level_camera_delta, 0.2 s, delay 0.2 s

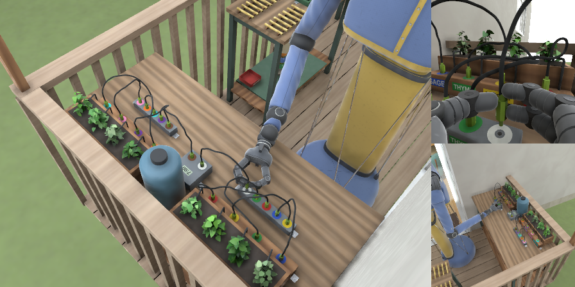R 116 1288 723, -40 2 -92, -92 2 40, 6, tips 0 -18 158, 15 7 161, -15 14 160. Base. Camera 2195, 0 81 58, 100 0 0

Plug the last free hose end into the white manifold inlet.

R501512501501499499494t500517490i500484490m500486492 B500500500
